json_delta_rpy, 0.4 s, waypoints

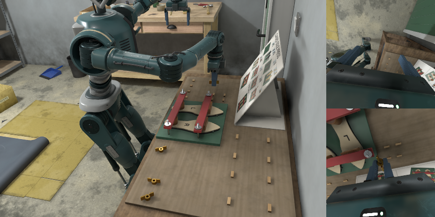R 514 -17 124, 0 0 -100, 15 99 0, 16. L 306 401 287, 0 1 -100, 99 -12 -1, 110. Base. Camera 507 -1203 730, -17 83 -53, 99 15 -8

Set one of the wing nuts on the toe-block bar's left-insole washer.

{"right": {"position": {"x": -24.2, "y": -32.5, "z": -7.0}, "rotation": {"roll": 0.0, "pitch": 0.3, "yaw": -28.6}, "grip": 0.07}, "left": {"position": {"x": 0.0, "y": -0.1, "z": 0.0}}, "base": {"forward": 0.0, "left": -0.1, "turn_left": 0.0}}
